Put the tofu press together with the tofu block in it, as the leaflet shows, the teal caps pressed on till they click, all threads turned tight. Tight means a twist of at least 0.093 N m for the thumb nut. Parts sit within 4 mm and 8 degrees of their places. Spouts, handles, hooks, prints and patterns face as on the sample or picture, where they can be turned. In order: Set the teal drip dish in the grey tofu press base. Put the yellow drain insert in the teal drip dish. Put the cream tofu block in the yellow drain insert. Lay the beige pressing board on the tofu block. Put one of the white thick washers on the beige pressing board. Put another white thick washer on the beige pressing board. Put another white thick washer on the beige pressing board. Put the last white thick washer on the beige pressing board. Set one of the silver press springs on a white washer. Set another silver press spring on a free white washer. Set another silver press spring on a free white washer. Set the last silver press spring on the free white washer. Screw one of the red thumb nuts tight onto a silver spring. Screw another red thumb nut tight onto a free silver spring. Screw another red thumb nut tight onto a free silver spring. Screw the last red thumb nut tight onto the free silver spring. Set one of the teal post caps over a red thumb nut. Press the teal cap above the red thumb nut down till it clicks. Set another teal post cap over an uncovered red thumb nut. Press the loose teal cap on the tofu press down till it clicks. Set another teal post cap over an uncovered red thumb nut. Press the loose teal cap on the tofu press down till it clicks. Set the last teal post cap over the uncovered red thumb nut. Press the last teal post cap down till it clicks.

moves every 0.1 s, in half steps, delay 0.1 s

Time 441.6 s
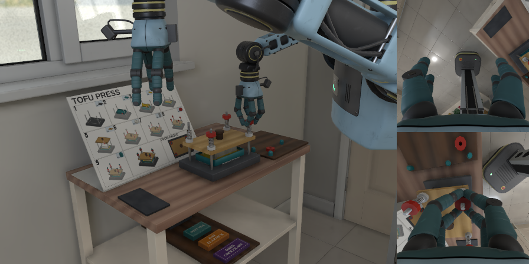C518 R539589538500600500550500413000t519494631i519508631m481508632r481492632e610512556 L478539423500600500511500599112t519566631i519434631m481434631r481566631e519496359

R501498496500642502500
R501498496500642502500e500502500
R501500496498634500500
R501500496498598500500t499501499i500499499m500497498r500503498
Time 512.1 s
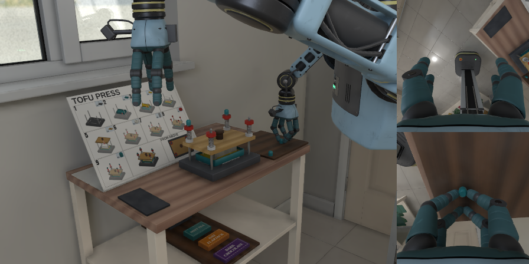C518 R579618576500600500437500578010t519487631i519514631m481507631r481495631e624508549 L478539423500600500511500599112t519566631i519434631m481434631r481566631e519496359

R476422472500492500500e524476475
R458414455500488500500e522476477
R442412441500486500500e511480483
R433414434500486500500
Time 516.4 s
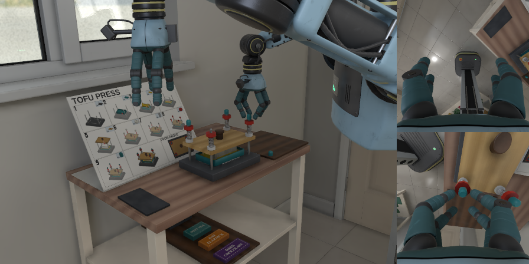C518 R542584542500600500419500559024t519480631i519520631m481519631r481481631e615507553 L478539423500600500511500599112t519566631i519434631m481434631r481566631e519496359

hold
R503490496
R503480496t500504500i500495500m500495500r500505500
R501474496e506508501
R501472496t500504500i500495500m500495500r500505500e506506501
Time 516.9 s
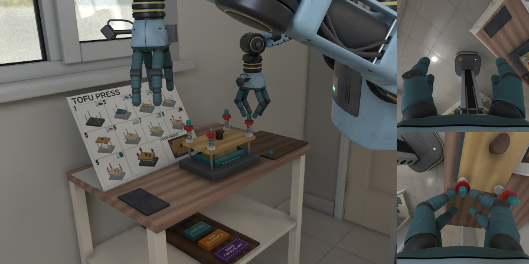C518 R542582542500600500419500559020t519482631i519518631m481518631r481482631e615507553 L478539423500600500511500599112t519566631i519434631m481434631r481566631e519496359

Rt500504500i500495500m500495500r500506500
R503488496t500504500i500495500m500495500r500505500
Rt500504500i500495500m500495500r500506500
Rt500504500i500495500m500495500r500506500
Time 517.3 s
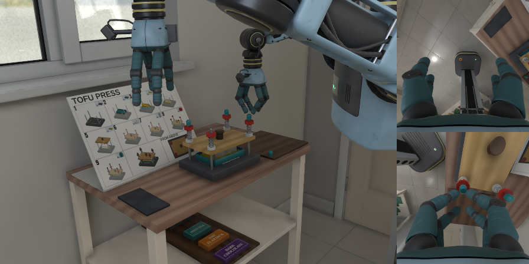C518 R542580541500600500419500559009t519487631i519512631m481512631r481489631e616508553 L478539423500600500511500599112t519566631i519434631m481434631r481566631e519496359

Rt500504500i500495500m500495500r500506500
R502500498t500504500i500495500m500495500r500505500
R502504498t500504500i500496500m500496500
R502508498t500504500i500497500
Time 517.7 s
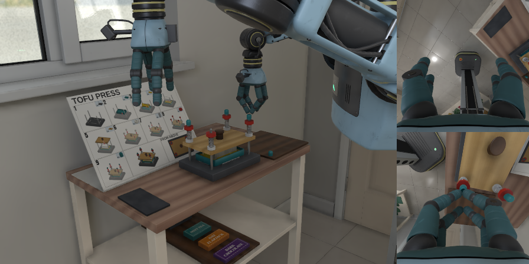C518 R542580541500600500419500559000t519492631i519507631m481507632r481494632e616508553 L478539423500600500511500599112t519566631i519434631m481434631r481566631e519496359

R500512498t500502499i500496498m500495497r500506497
R500516498t500505498i500490496m500489495r500512495
R502520498t500503499i500494498m500493497r500508497
R505524497t500506498i500491497m500490496r500511496
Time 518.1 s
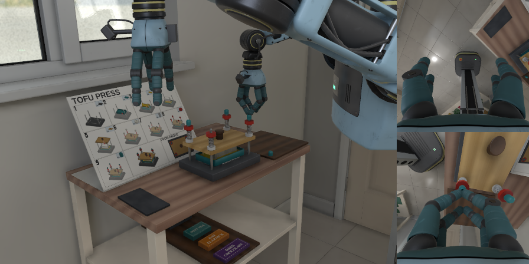C518 R542581542499600500419500559000t518493631i519505630m481506631r481495632e616508553 L478539423500600500511500599112t519566631i519434631m481434631r481566631e519496359

R505528497
R505532497
R503532496t500505498i500491497r500510495
hold
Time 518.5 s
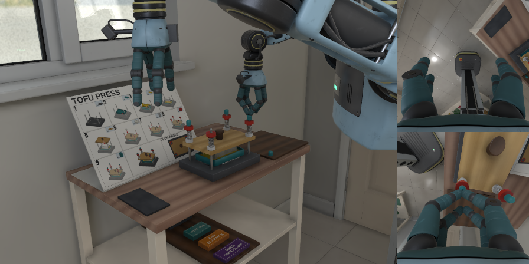C518 R542581542498600499420499559000t518493631i519506630m481507632r481495632e616507553 L478539422500600500511500599112t519566631i519434631m481434631r481566631e519496360

R500500502500500500500
R500500502
hold
hold
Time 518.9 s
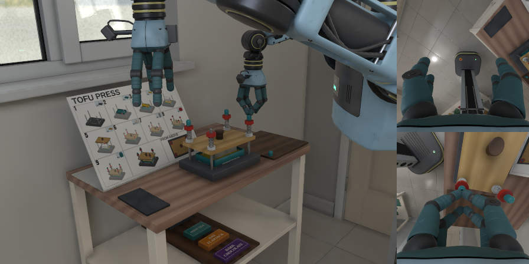C518 R542581542497600498420499560000t518492631i519504630m481507632r481495632e617507552 L478539423500600500511500599112t519566631i519434631m481434631r481566631e519497360

hold
hold
R502492498500500498500
R504480501
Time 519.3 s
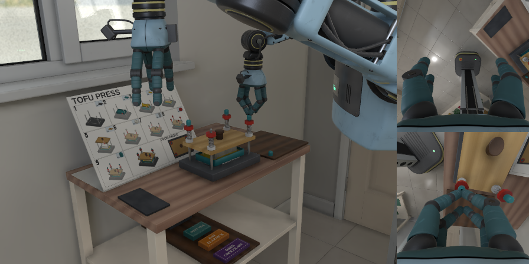C518 R542581542498600499420499559000t518492631i519504631m481507632r481495632e617507552 L478539423500600500511500599112t519566631i519434631m481434631r481566631e519496359

R512462504500500498500t500501499i500498498m500495497r500504497 L502500498
R527454508500500498500t500493500i500508500m500506499r500492499
R549482513t500488500i500515500m500513499r500485499
R566528520500502498500t500488501i500515501m500513500r500486500
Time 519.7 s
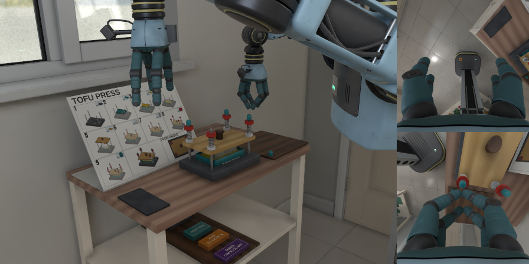C518 R544576543499600499419500559003t518489631i519508631m481509631r481492631e619506551 L478539423500600500511500599112t519566631i519434631m481434631r481566631e519496359

R568576522502502498500t500493500
R562604521t500497500i500505500
R554620518502500498500
R548622515
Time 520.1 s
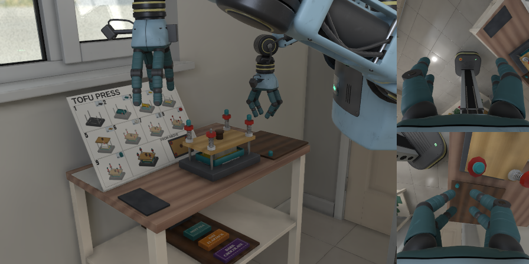C518 R554587547499600499420500560025t518479631i519520631m481520631r481480631e625502547 L478539423500600500511500599112t519566631i519434631m481434631r481566631e519496359

R545614513502500498500
R539598510e475520521
R529574506
R520550503
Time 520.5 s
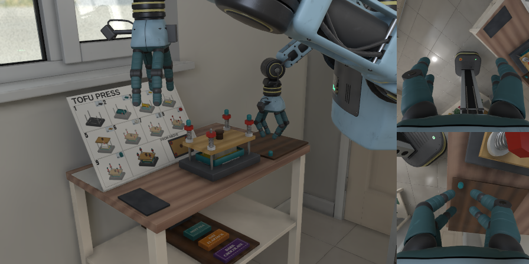C518 R561606549500600500420500560025t518479631i519521631m481520631r481480631e621503549 L478539423500600500511500599112t519566631i519434631m481434631r481566631e519496359

R512526502
R506512499
hold
hold
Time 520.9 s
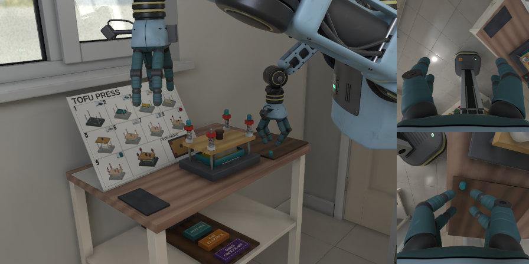C518 R562611550500600500420500560025t518479631i519521631m481520631r481480631e620505550 L478539423500600500511500599112t519566631i519434631m481434631r481566631e519496359

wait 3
R500508498
R501518496
R503532496
R503542496
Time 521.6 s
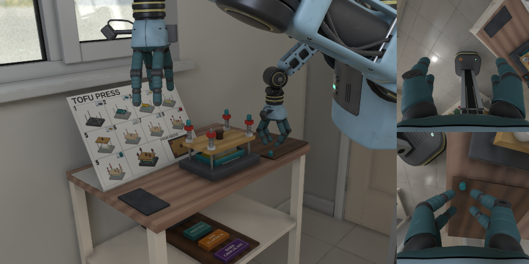C518 R562612550500600500420500560025t518479631i519521631m481520631r481480631e619505551 L478539423500600500511500599112t519566631i519434631m481434631r481566631e519496359

R502540498
R500532498
R502518498
hold
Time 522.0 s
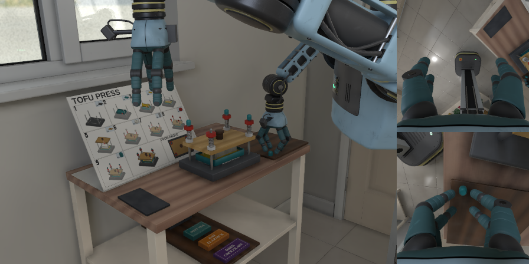C518 R562618550501600500420500560025t518479631i519521631m481520631r481480631e616508553 L478539423500600500511500599112t519566631i519434631m481434631r481566631e519496359

hold
Rt500505500i500495500m500495500r500506500
hold
Rt500505500i500495500m500495500r500506500
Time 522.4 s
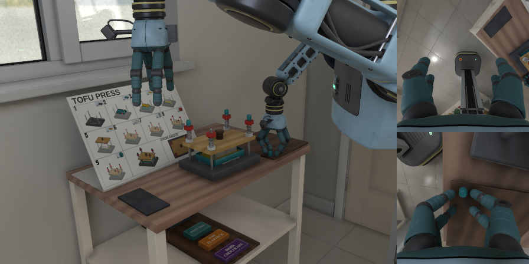C518 R562620549500600500420500560024t518480631i519520631m481520631r481480631e615509554 L478539423500600500511500599112t519566631i519434631m481434631r481566631e519496359

R500500498t500505500i500495500m500495500r500506500
Rt500505500i500495500m500495500r500506500
Rt500505500i500495500m500495500r500506500
Rt500500499i500500499m500495500r500506500
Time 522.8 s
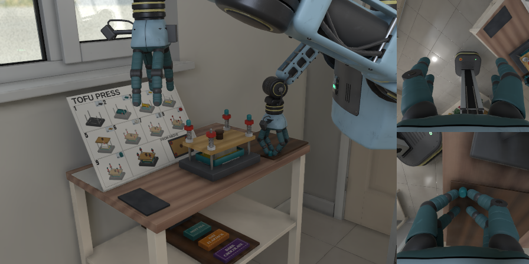C518 R562620549500600500420500560012t518486631i519515632m481513631r481488631e615509554 L478539423500600500511500599112t519566631i519434631m481434631r481566631e519496359

Rt500499499i500500499m500495500r500506500
Rm500495500
Ri500499500r500501500
Rt500504499i500494498m500495497r500505497
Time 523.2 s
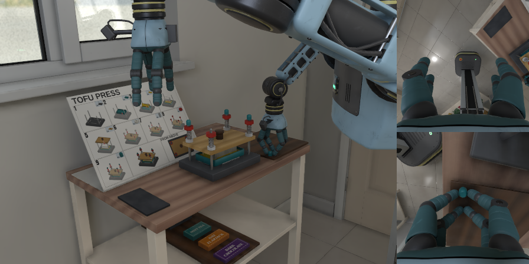C518 R562620549500600500420500560014t518486631i519515631m481508631r481494632e615509554 L478539423500600500511500599112t519566631i519434631m481434631r481566631e519496359

Rt500505498i500492497m500494496r500507496
R502498498t500504499i500493498m500495497r500506497
R502488498t500504499
R502476498
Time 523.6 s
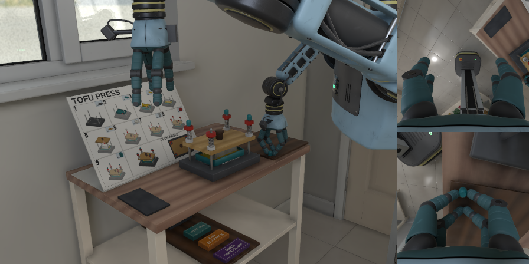C518 R562620549500600500420500560011t518487630i519514631m481507630r481495631e615509554 L478539423500600500511500599112t519566631i519434631m481434631r481566631e519496359

R500450498
R497426495e536472475
R493400491r500506498e547466467
R488382488t500505498i500492497m500494497r500507497
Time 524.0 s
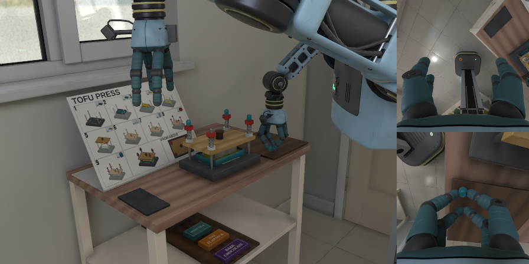C518 R562613549500600501420500560011t518487631i519514631m481507630r481495631e618506552 L478539423500600500511500599112t519566631i519434631m481434631r481566631e519496359

R482370485m500493497
R477366480
R468368473i500491497
R455378465
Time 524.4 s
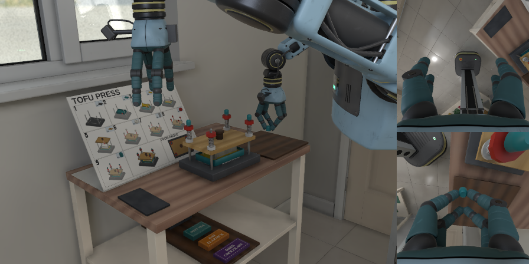C518 R559594548500600501420500560011t518487631i519514631m481507630r481495631e626500545 L478539423500600500511500599112t519566631i519434631m481434631r481566631e519496359

R435400450
R416424437e434538551
R399454429e401560570
R392476424e376586575
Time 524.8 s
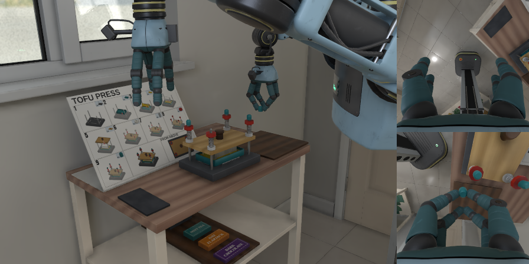C518 R550576541501600501420500560011t518487631i519514631m481507630r481495631e623502547 L478539423500600500511500599112t519566631i519434631m481434631r481566631e519496359

R387492419500500500500
R387498417
R387500417
R391502419
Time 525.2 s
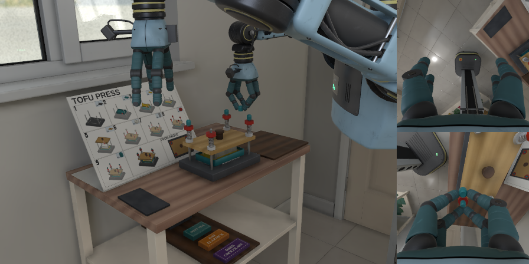C518 R532574529502600501420501560011t518487631i519514631m481507630r481495631e601518559 L478539423500600500511500599112t519566631i519434631m481434631r481566631e519496359

R404508427500500502500
R420514438
R446520456
R470522473
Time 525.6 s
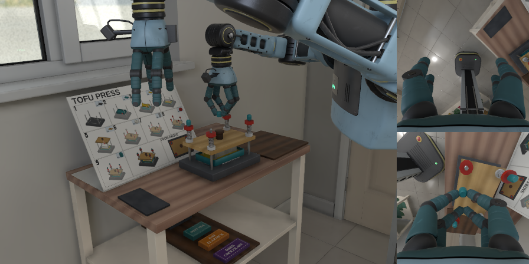C518 R515575518502600500420501560011t518487631i519514631m481507630r481495631e577538557 L478539423500600500511500599112t519566631i519434631m481434631r481566631e519496359

R488518488
R497514495
hold
R502504498
